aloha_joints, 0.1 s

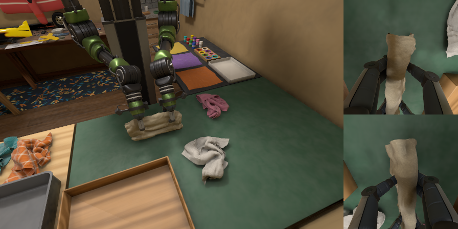R joints -25 1 81 -22 -48 -145, 498 -62 75, 0 0 -100, -100 1 0, 0, tips 0 -9 143, 12 8 145, -12 9 145. L joints -23 1 82 -21 -47 -147, 497 72 75, 0 0 -100, 100 1 0, 0, tips 0 8 144, 12 -7 145, -12 -7 145. Torso joints 792. Base. Camera 986 -65 600, -68 21 -70, 32 95 -4
[-0.408, 0.010, 1.436, -0.361, -0.828, -2.559, 0.00, 0.000, 0.008, 0.144, 0.012, -0.007, 0.145, -0.012, -0.007, 0.145, -0.433, 0.023, 1.421, -0.380, -0.832, -2.532, 0.00, 0.000, -0.009, 0.143, 0.012, 0.008, 0.145, -0.012, 0.009, 0.145, 0.792, 0.000, 0.000, 0.000]

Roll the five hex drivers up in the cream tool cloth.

[-0.424, 0.040, 1.374, -0.384, -0.802, -2.523, 0.00, 0.000, 0.000, 0.140, 0.012, -0.001, 0.143, -0.012, -0.001, 0.143, -0.406, 0.032, 1.381, -0.372, -0.794, -2.550, 0.00, 0.000, -0.002, 0.140, 0.012, 0.004, 0.143, -0.012, 0.002, 0.142, 0.792, 0.000, 0.000, 0.000]
